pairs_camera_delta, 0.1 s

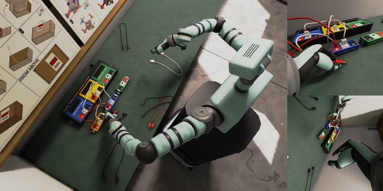R 61 -267 1322, -52 -14 84, -69 65 -32, 10, tips 12 23 105, 13 56 106, 6 36 62. L -174 106 1365, 27 -15 95, 91 37 -20, 1, tips 13 -30 104, 14 -50 104, 5 -38 53. Base. Camera 1333, 8 -37 -93

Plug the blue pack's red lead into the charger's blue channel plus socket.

R: position x=+0 y=+0 z=+0 grip=+1 thumb thumb_x=-1 thumb_y=+0 thumb_z=+1 index index_x=+0 index_y=+0 index_z=+0 middle middle_x=+0 middle_y=+0 middle_z=+0 | L: position x=+0 y=-3 z=-8 grip=-1 thumb thumb_x=+2 thumb_y=-14 thumb_z=-5 index index_x=+2 index_y=+13 index_z=-5 middle middle_x=+0 middle_y=+0 middle_z=+0 | base forward=+0 left=+0 turn_left=+0.0
